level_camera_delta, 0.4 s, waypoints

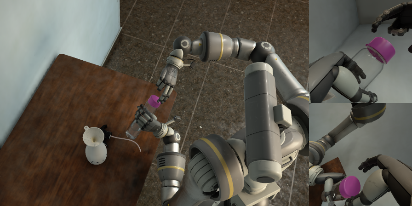R 107 1187 723, -48 80 -37, -2 -43 -90, 68, tips 12 0 104, 20 79 105, 5 82 105, -8 34 55, -18 33 48. L 28 1256 697, -69 -27 67, 27 76 59, 28, tips 17 -1 104, 16 -45 104, 4 -38 93, -9 -32 91, -19 -37 88. Camera 2242, 6 86 50, 100 -7 0

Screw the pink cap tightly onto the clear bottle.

R574473521500500500498t500500500i500500500m500497500r500500500l500500501 L463506532507500491485t494498500i501512495m501506493r501508491l503503498
